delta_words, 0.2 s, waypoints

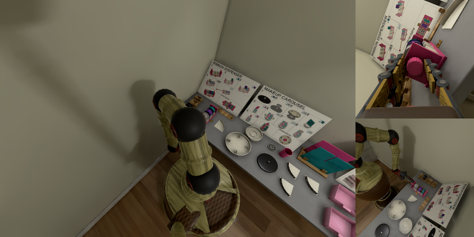R 164 879 551, 70 0 72, 35 88 -33, 37. Base. Camera 931, 0 83 55, 100 0 0

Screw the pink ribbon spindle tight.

R right 1 tipnear 22 tipright 22 B500500500
